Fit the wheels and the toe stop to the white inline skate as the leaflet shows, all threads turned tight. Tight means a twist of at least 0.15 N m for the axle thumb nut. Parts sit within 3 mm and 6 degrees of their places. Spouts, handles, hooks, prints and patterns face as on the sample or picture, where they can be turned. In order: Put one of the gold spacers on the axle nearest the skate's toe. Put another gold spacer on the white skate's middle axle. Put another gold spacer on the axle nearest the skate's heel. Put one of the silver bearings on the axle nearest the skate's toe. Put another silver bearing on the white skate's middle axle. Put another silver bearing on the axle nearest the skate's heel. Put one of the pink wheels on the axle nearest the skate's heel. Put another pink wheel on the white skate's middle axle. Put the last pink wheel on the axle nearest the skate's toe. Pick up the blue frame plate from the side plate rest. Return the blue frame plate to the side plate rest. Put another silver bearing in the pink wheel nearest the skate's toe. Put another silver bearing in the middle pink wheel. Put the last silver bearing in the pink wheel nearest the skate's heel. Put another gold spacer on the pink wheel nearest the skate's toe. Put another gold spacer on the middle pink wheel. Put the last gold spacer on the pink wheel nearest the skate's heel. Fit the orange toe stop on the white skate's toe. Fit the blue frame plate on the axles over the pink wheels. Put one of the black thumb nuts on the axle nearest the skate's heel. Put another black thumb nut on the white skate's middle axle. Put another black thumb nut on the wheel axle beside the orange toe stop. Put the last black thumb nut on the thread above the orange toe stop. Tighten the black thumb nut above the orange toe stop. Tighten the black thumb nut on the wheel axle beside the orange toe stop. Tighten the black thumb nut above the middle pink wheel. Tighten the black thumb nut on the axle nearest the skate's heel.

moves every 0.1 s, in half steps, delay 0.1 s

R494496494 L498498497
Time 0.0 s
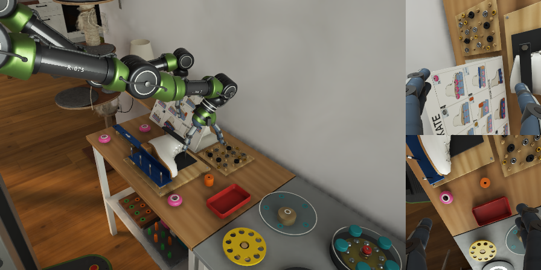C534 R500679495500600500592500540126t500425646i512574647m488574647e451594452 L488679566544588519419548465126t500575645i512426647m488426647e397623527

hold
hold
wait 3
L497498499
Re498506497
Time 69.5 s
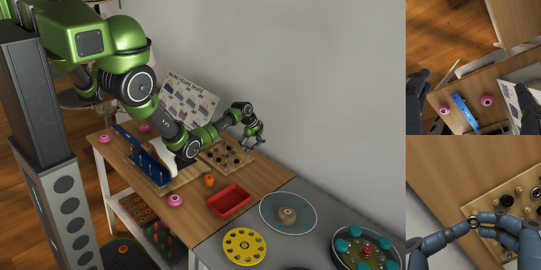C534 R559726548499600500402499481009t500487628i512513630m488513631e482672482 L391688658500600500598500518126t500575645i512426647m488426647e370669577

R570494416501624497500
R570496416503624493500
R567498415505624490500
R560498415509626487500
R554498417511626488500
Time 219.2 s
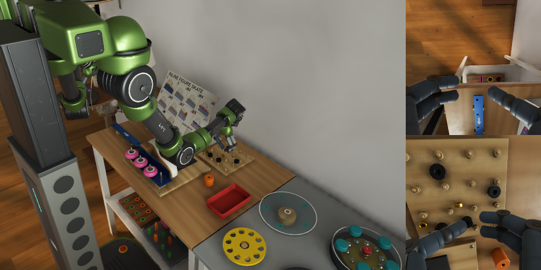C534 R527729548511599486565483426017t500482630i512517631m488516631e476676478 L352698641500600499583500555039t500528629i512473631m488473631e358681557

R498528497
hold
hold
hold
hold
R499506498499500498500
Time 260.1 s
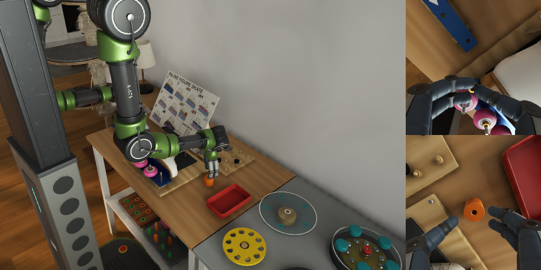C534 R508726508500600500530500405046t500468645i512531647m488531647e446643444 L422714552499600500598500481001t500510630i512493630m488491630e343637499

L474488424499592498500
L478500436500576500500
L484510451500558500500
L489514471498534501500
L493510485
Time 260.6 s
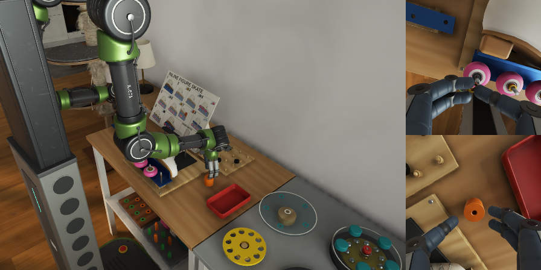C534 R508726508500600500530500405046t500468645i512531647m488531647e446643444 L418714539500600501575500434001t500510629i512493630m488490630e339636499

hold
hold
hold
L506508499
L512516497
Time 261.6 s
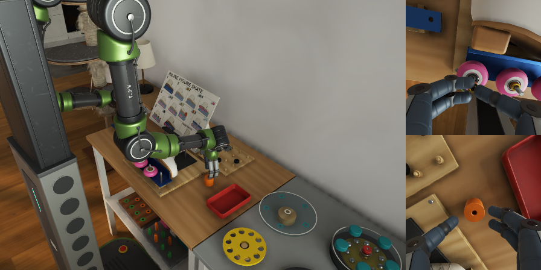C534 R508726509500600500530500405046t500468645i512531647m488531647e446643444 L419719538499600500572500430001t500510629i512493630m488490630e341637502

L499538498
L499530498
Lt500497499i500500501
hold
hold
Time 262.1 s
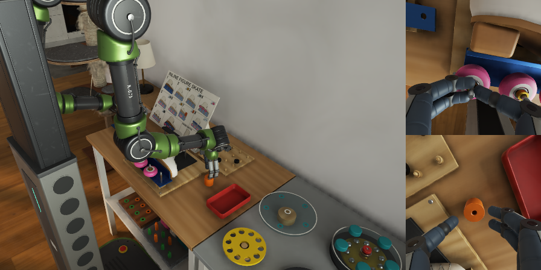C534 R508726508500600500530500405046t500468645i512531647m488531647e446643444 L419724538499600500572500430000t500508628i512493630m488489631e342637503

hold
L496502498t500499500m500503498
L497498499t500500499m500501500
L497486499t500502500i500498500m500498500
L497466499t500503500i500497500m500497500
L497438499t500504500i500495500m500495500
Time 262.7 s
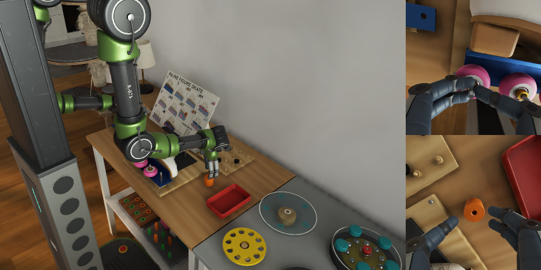C534 R508726509500600500530500405046t500468645i512531647m488531647e446643444 L419724538499600500572500430003t500510628i512493631m488488631e342637502

L500418507502496499500t500508500i500490500m500492500
L506414539502476499500t500516501i500483500m500485500
L511426578502450499500t500514501i500484500m500488499
L515460618500424500500t500510501m500493499
L511496642500404500500i500495500
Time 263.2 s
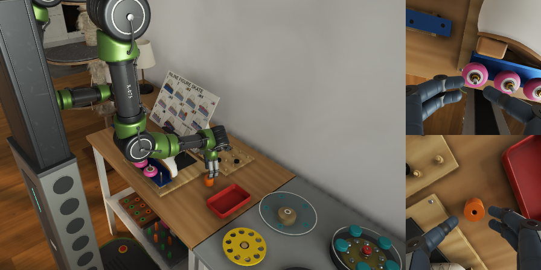C534 R508726508500600500530500405046t500468645i512531647m488531647e446643444 L420710543500600500579500438031t500524629i512477631m488475631e341636500

L497526653500392500500
R499502498 L477540656500384500500
R496512498 L449546648502380499500
R496526498 L423548638503382501500
R496540498498500501500 L402552618503390501500
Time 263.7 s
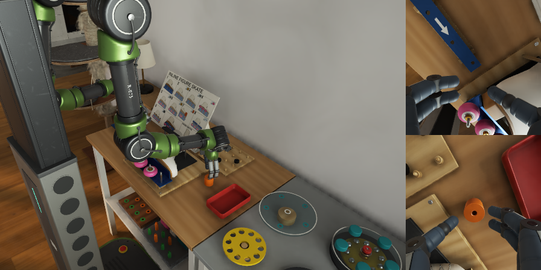C534 R508726508500600500530500405046t500468645i512531647m488531647e446643444 L419713572500600499600500506038t500528629i512473631m488473630e354640501

R496548498 L396554601503402501500
R499544498 L414558570503426501500
R499534498 L442556543504452502500
R499522498 L468540520
R499510498
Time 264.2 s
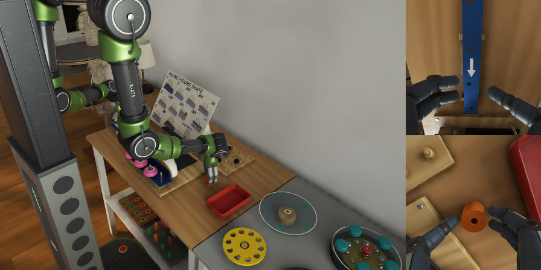C534 R508735508499600500530500405046t500468645i512531647m488531647e449643446 L402724591501600499578500563038t500528629i512473631m488473630e361641503

L493508500
hold
L499502498500500500500
L499500498
Rt500505500i500495500m500495500
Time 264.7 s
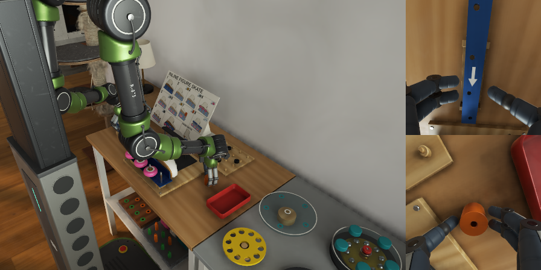C534 R508736508500600500530500405046t500468645i512531647m488531647e450643447 L400727592500600500575500566038t500528629i512473631m488473630e362641503

hold
Rt500505500i500495500m500495500
Rt500505500i500495500m500495500
Rt500505500i500495500m500495500
Rt500500499i500499500m500498500
Rt500506498i500495498m500496498
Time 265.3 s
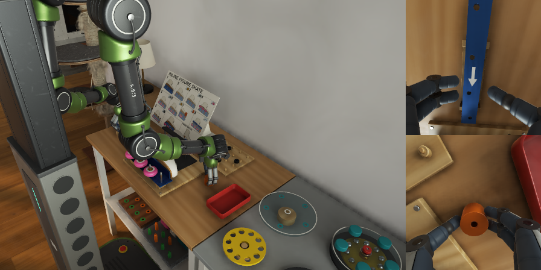C534 R508736508500600500530500405034t500474646i512525647m488525647e450643447 L400727592500600500575500566038t500528629i512473631m488473630e362641503

Rt500512496i500491497m500491497
Rt500517494i500487496m500488496
hold
Rt500515495
Rm500488497
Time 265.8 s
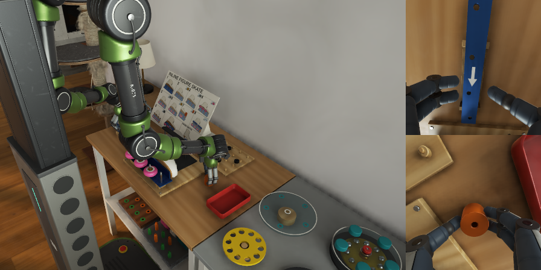C534 R508736508500600500530500405031t500476644i512524646m488524646e450643447 L400727592500600500575500566038t500528629i512473631m488473630e362641503

hold
hold
R499488498
R499472498
R496444498
R490420492
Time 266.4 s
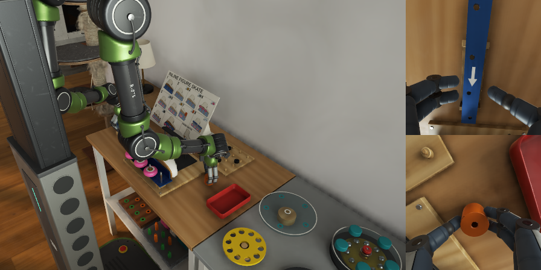C534 R508734508500600500530500405031t500476644i512524646m488524646e449643446 L400727592500600500575500566038t500528629i512473631m488473630e362641503

R467400474
R438392454
R405400435
R381414426
R362424431
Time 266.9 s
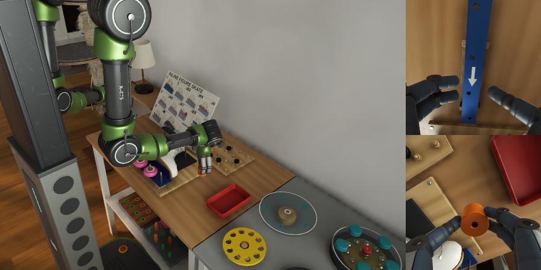C534 R496713500500600500530500405031t500476644i512524646m488524646e432641434 L400727592500600500575500566038t500528629i512473631m488473630e362641503

R352430442500498500500
R347434459
R344444477
R350472497
R362502513
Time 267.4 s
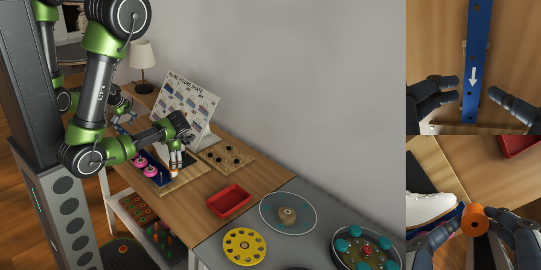C534 R468702492501600499531499405031t500476644i512524646m488524646e418634415 L400727592500600500575500566038t500528629i512473631m488473630e362641503

R401532515
R442546513
R474540504
R489524502
hold
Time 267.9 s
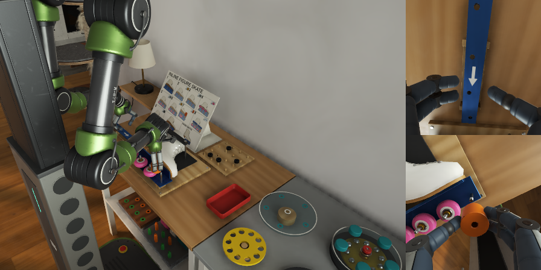C534 R453708494500600500531500405031t500476644i512524646m488524646e430630399 L400727592500600500575500566038t500528629i512473631m488473630e362641503

hold
hold
hold
R512504504
R521508511
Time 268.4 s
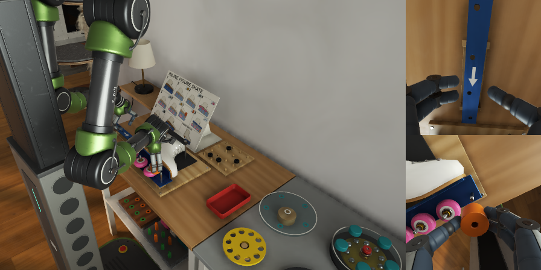C534 R453708495500600500531500405031t500476644i512524646m488524646e430630399 L400727592500600500575500566038t500528629i512473631m488473630e362641503

R527512514
R526514512
R519516507
R511518503
R504520502
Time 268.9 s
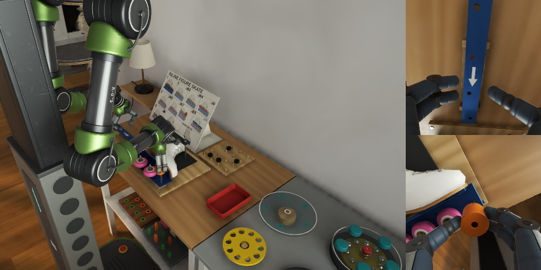C534 R457711497500600500531500405031t500476644i512524646m488524646e428632404 L400727592500600500575500566038t500528629i512473631m488473630e362641503

R500522500
R500530500
R499540498
R500546500
R499550498
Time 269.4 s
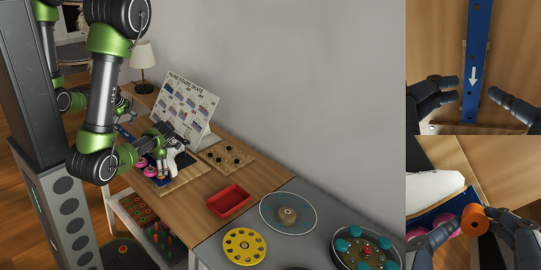C534 R457718497500600500531500405031t500476644i512524646m488524646e429633406 L400727592500600500575500566038t500528629i512473631m488473630e362641503

R500548500t500514496i500487496m500487496
R500542500
R500530500
hold
hold
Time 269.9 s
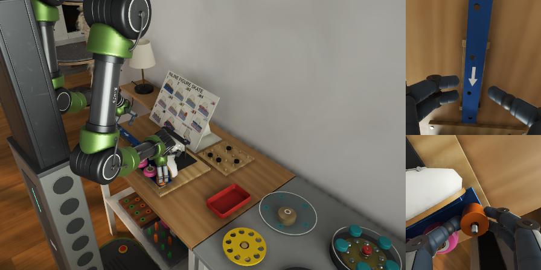C534 R457725497500600500531500405031t500476644i512524646m488524646e430635409 L400727592500600500575500566038t500528629i512473631m488473630e362641503

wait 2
Rt500507498i500494498m500494498
R499500498t500501500i500500501m500500501
Rt500499500i500501500m500501500
Rt500497500i500503500m500503500
Rt500497500i500503500m500503500
Ri500503500m500503500
Ri500503500
Rt500498500m500502500
R500492500
R500480500t500498501i500501500
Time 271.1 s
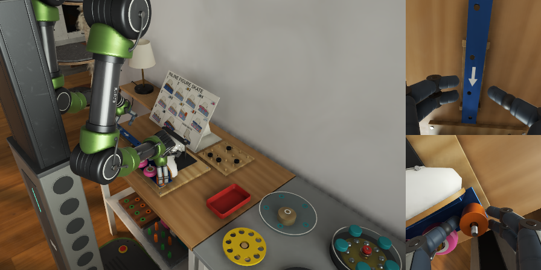C534 R457726497500600500531500405041t500470645i512529647m488529646e430635409 L400727592500600500575500566038t500528629i512473631m488473630e362641503

R500458500m500501500
R499432498
R499420498
R499422498
R500440500
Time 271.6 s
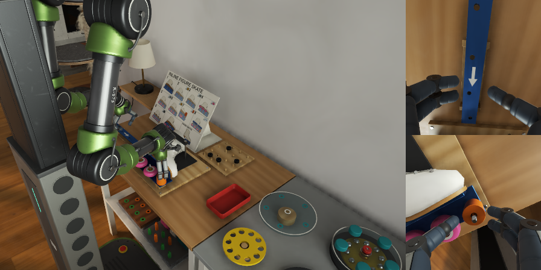C534 R457717497500600500531500405044t500469646i512530647m488530646e428633406 L400727592500600500575500566038t500528629i512473631m488473630e362641503

hold
R500484500
hold
hold
hold
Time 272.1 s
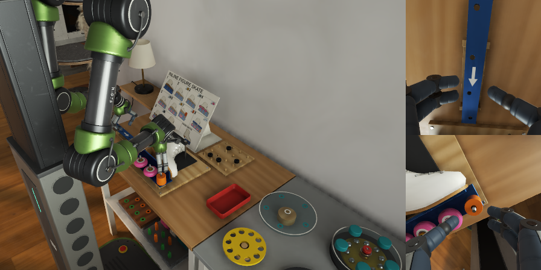C534 R457709497500600500531500405044t500469646i512530647m488530646e428632404 L400727592500600500575500566038t500528629i512473631m488473630e362641503

hold
Rt500494502i500507502m500507502
Rt500479504i500521504m500521504
Rt500469502i500530502m500535502
Rt500465498i500536498m500534498
Rt500475496i500526496m500525496
hold
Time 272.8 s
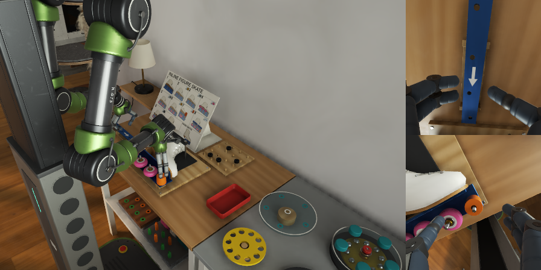C534 R457709497500600500531500405105t500439649i512559650m488561650e428632404 L400727592500600500575500566038t500528629i512473631m488473630e362641503

hold
hold
R492496510500482500500t500503500i500496500m500496500 L479486504
R484492524500460500500t500511500i500488500m500488500 L454470510
R472484546500430500500t500511500i500488500 L420446519
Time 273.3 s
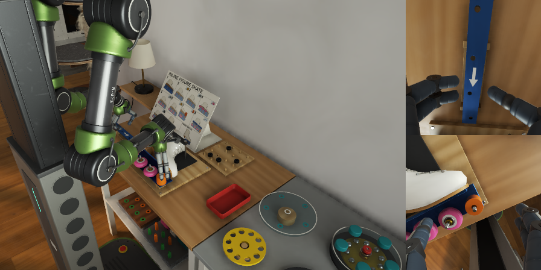C534 R456709498500600500538500408121t500430646i512568647m488568647e429633406 L397725592500600500575500566038t500528629i512473631m488473630e362641503

R463480561503404501500t500510499i500489499m500490499 L391428526
R456476573506388501500t500510499i500489499m500489499 L371414531
R453474576511378503500t500511500i500489500m500489500 L360408533
R451472580515376502500t500512500i500488500m500488500 L356404534
R451472580518374503500t500512499i500487496m500487497 L354402535
